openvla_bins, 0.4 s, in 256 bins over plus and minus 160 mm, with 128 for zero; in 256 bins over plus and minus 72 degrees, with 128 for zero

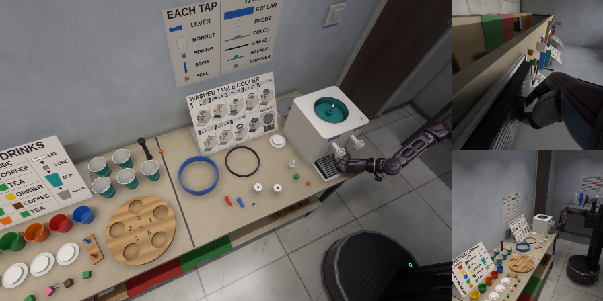R 521 55 1095, -38 -30 88, -91 31 -29, 3, tips 12 28 104, 13 48 106, 5 37 56, -8 35 50, -18 34 45. Base. Camera 988, 2 -53 -85

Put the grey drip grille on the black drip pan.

126 128 130 122 130 126 0 128 128 128 128 128 128 128 128 128 128 128 128 128 128 128 128 128 128
